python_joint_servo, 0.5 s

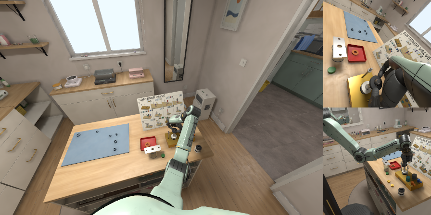R joints 55 33 81 31 -104 -67, 475 -421 133, -8 -4 -100, 92 37 -9, 22, tips 22 28 129, 23 83 130, 8 54 76, -13 51 67. Torso joints 718. Camera 67 -45 860, 63 -40 -67, -54 -84 -1
arm.servo_j([0.964, 0.568, 1.411, 0.542, -1.811, -1.167])
arm.gripper.move(0.022)
arm.move_thumb(0.022, 0.028, 0.129)
arm.move_index(0.023, 0.083, 0.130)
arm.move_middle(0.008, 0.054, 0.076)
arm.move_ring(-0.013, 0.051, 0.067)
torso.move(0.718)

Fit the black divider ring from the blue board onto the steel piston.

arm.servo_j([0.965, 0.527, 1.298, 0.529, -1.678, -1.249])
arm.gripper.move(0.007)
arm.move_thumb(0.022, 0.033, 0.127)
arm.move_index(0.024, 0.078, 0.128)
